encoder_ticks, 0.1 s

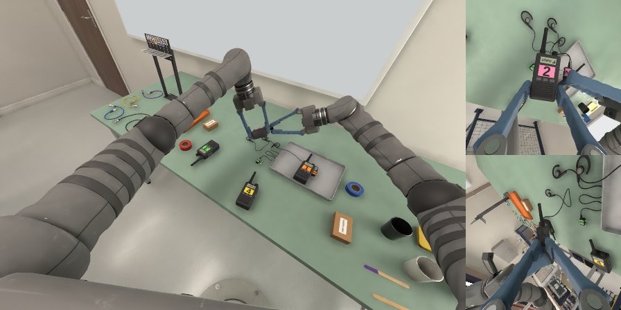R joints 60 33 -53 66 -88 77 -152, 677 -94 166, 13 87 -48, -52 -35 -78, 9. L joints 74 3 -53 50 116 -120 86, 644 -32 173, -12 -37 -92, 10 -93 36, 54. Camera 99 9 625, 67 8 -74, 11 -99 0
2728,2419,1440,2796,1052,2923,318,9,2894,2082,1442,2615,3372,686,3027,54

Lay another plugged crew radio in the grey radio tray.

2724,2413,1439,2800,1051,2916,325,0,2892,2083,1445,2621,3374,690,3023,44
